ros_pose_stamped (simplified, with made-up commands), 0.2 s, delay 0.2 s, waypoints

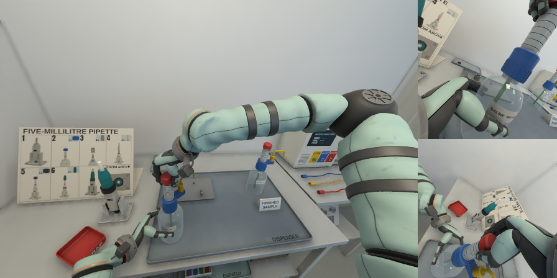R 475 -72 247, -1 0 -100, 72 69 -1, 19, tips 10 21 104, 18 51 104, 5 53 105. L 473 -70 69, -10 -96 -26, -99 11 0, 75, tips 13 2 105, 17 -87 105, 3 -84 106. Base. Head -25 18. Camera 177 -39 541, 79 -40 -47, -41 -91 8
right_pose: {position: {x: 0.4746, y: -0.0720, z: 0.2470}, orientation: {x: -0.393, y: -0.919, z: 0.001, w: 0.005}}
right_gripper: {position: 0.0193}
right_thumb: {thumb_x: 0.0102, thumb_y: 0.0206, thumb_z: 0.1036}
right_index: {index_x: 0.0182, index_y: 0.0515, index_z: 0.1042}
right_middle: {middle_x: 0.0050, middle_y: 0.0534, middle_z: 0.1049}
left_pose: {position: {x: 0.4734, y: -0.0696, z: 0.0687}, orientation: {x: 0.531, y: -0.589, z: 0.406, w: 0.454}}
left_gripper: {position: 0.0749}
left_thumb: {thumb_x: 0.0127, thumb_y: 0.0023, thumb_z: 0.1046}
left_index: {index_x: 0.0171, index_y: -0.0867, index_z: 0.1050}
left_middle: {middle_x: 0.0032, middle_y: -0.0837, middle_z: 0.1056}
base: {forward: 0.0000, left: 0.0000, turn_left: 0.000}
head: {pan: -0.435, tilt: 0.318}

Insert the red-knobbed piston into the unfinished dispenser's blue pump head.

right_pose: {position: {x: 0.4764, y: -0.0729, z: 0.2450}, orientation: {x: -0.392, y: -0.920, z: 0.005, w: 0.008}}
right_gripper: {position: 0.0058}
right_thumb: {thumb_x: 0.0112, thumb_y: 0.0271, thumb_z: 0.1016}
right_index: {index_x: 0.0177, index_y: 0.0480, index_z: 0.1028}
right_middle: {middle_x: 0.0045, middle_y: 0.0510, middle_z: 0.1037}
left_pose: {position: {x: 0.4741, y: -0.0692, z: 0.0683}, orientation: {x: 0.530, y: -0.594, z: 0.403, w: 0.451}}
left_gripper: {position: 0.0601}
left_thumb: {thumb_x: 0.0132, thumb_y: -0.0285, thumb_z: 0.1036}
left_index: {index_x: 0.0176, index_y: -0.0761, index_z: 0.1076}
left_middle: {middle_x: 0.0033, middle_y: -0.0700, middle_z: 0.1052}
base: {forward: 0.0000, left: 0.0004, turn_left: 0.001}
head: {pan: -0.427, tilt: 0.324}
